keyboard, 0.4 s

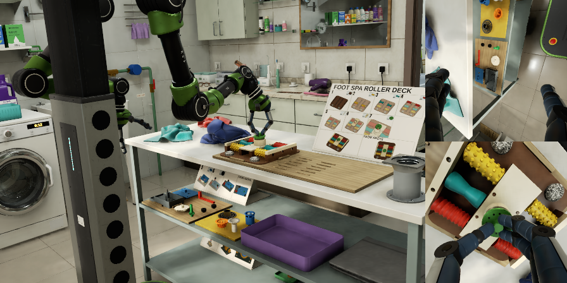R 167 406 1798, -2 100 0, -99 -2 11, 5, tips 0 -11 144, 12 11 146, -12 10 146. L -351 412 1853, 40 85 35, -64 53 -56, 126, tips 0 75 145, 12 -74 147, -12 -74 147. Base. Camera 509, -2 24 97, 100 7 0

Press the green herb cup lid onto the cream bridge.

R> a1 f16 x5
